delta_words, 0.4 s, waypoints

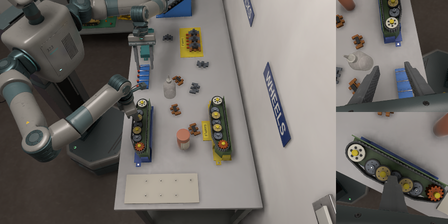R -208 993 606, 8 100 3, 34 0 -94, 0. L -175 947 888, 0 90 -43, -100 0 0, 60. Base. Camera 1122, -5 84 54, 100 6 0

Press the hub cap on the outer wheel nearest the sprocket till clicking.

R down 16 near 43 tipaway 0 L down 1 tipaway 0 B500500500
